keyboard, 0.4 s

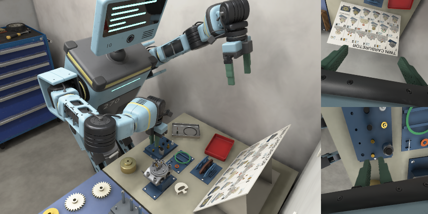R -5 759 800, 0 100 -2, 79 -1 -62, 18. L 283 360 720, 24 95 -22, 67 0 74, 110. Base. Camera 833, 2 57 82, 100 -3 0

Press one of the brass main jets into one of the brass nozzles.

R> f23 w7
